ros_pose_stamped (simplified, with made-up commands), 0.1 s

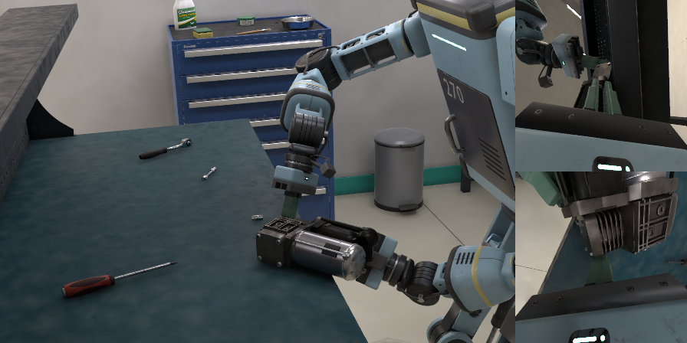R 472 -53 38, 30 29 -91, 62 66 42, 0. L 379 -3 8, 84 -40 37, 50 31 -81, 10. Base. Camera 712 1391 697, -12 -93 -34, -99 14 -5
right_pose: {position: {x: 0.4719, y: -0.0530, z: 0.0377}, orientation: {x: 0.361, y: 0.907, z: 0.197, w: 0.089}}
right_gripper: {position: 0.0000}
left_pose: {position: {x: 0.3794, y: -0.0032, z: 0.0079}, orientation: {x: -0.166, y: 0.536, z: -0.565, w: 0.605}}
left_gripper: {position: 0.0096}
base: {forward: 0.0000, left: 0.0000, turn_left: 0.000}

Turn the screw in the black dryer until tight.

right_pose: {position: {x: 0.4715, y: -0.0523, z: 0.0377}, orientation: {x: 0.361, y: 0.907, z: 0.197, w: 0.089}}
left_pose: {position: {x: 0.3799, y: -0.0022, z: 0.0073}, orientation: {x: -0.087, y: 0.555, z: -0.469, w: 0.682}}
left_gripper: {position: 0.0000}
base: {forward: 0.0001, left: 0.0001, turn_left: 0.000}
